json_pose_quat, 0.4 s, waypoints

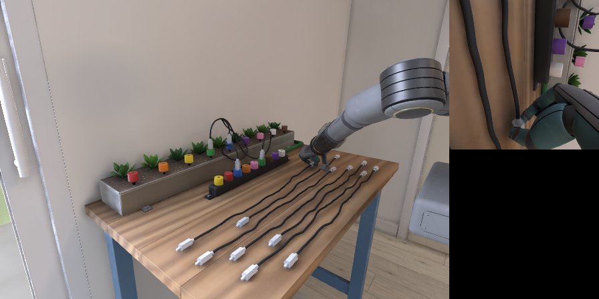R 509 -105 15, -3 -71 -71, 100 -1 -3, 0, tips 14 33 103, 13 53 105, 5 36 54. Base. Camera 128 773 354, 65 -70 -30, -73 -68 -1
{"arm": {"position": [0.509, -0.105, 0.015], "rotation": [0.259, 0.651, 0.656, -0.281], "gripper": 0.000, "thumb": [0.014, 0.033, 0.103], "index": [0.013, 0.053, 0.105], "middle": [0.005, 0.036, 0.054]}, "base": [0.000, 0.000, 0.000]}

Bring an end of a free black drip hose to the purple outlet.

{"arm": {"position": [0.509, -0.106, 0.062], "rotation": [0.181, 0.725, 0.622, -0.234], "thumb": [0.013, 0.039, 0.101], "index": [0.015, 0.040, 0.101], "middle": [0.005, 0.037, 0.053]}}
